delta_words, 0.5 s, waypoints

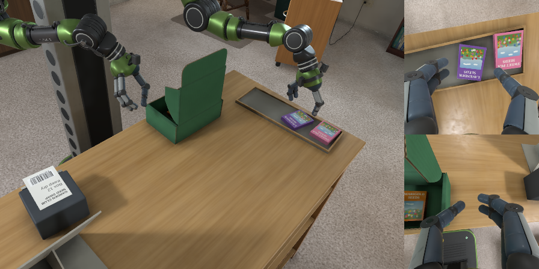R -138 614 771, 38 73 -57, -67 -20 -71, 23, tips 0 -21 145, 12 19 146, -12 20 146. L 410 658 889, 18 98 11, 54 0 -84, 83, tips 0 50 145, 12 -50 146, -12 -49 147. Base. Camera 746, 6 68 73, 100 -9 0

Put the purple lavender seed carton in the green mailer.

R right 0 open 1t500500500i500500500m500500500 L left 5 down 67 near 1 cw 3t500501500i500500500m500500500 B500500500
